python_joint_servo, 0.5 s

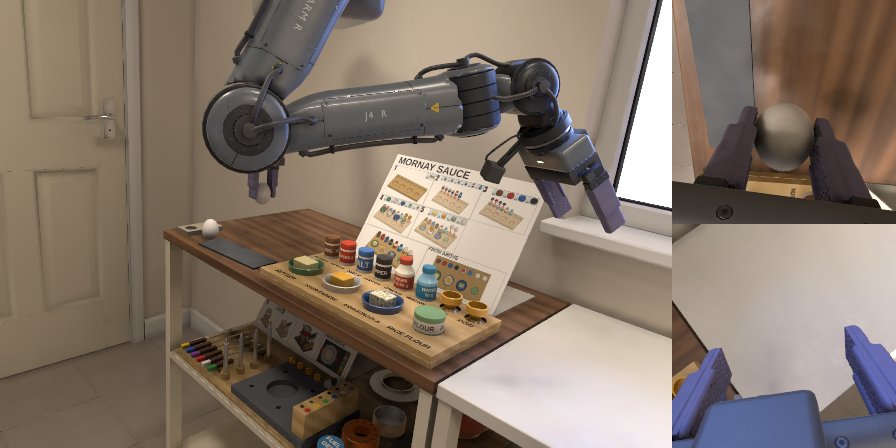R joints -31 4 0 138 2 -69 -3, 373 -263 294, 61 -4 -79, 5 -100 9, 94. L joints 2 91 -108 124 19 -32 17, -30 416 148, 0 0 -100, 89 46 0, 43. Torso joints 648. Base. Camera -137 -888 453, 22 94 -27, 98 -20 9
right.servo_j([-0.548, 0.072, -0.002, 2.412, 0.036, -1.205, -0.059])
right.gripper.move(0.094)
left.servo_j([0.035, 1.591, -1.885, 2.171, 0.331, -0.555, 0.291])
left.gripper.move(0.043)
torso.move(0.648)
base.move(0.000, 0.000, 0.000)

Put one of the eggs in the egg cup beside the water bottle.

right.servo_j([-0.548, 0.071, -0.001, 2.411, 0.034, -1.206, -0.059])
left.servo_j([0.207, 1.488, -1.683, 2.329, -0.140, -0.833, 0.590])
left.gripper.move(0.037)
